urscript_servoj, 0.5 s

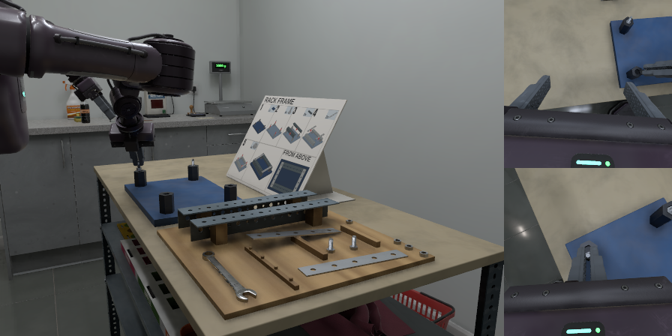R joints 83 -5 -91 90 -56 -21 -72, 396 260 95, 21 53 -82, 93 -37 0, 6. L joints 68 130 -61 135 -52 16 -81, 358 433 217, 56 -11 -82, -20 -98 0, 110. Torso joints 722. Base. Camera 162 -903 309, 45 87 -20, 89 -46 -1
servoj([1.4495, -0.0875, -1.5918, 1.5679, -0.9816, -0.3631, -1.2552]) # right
rq_move(241) # right
servoj([1.1954, 2.2702, -1.0631, 2.3641, -0.9076, 0.2787, -1.4150]) # left
rq_move(0) # left
set_torso([0.722])
set_base([0.000, 0.000, 0.0000])

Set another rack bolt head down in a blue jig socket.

servoj([1.4461, -0.1196, -1.5986, 1.5179, -0.9679, -0.3554, -1.2727]) # right
